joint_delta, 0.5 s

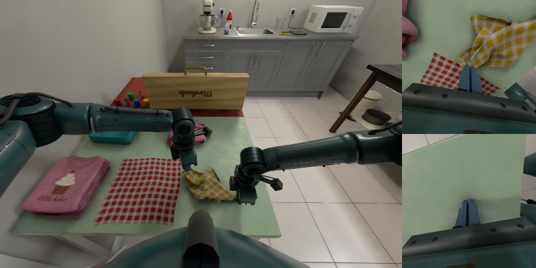R joints 82 37 -114 114 -109 67 -5, 358 -135 812, 0 0 -100, -100 5 0, 2. L joints 86 21 -104 95 85 -75 4, 441 51 877, 0 0 -100, -94 -33 0, 2. Torso joints 415. Base. Head 0 43. Camera 112 0 1348, 73 0 -68, 0 -100 0

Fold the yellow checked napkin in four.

R502501501502502502500501 L500500500500500500500502 B500500500
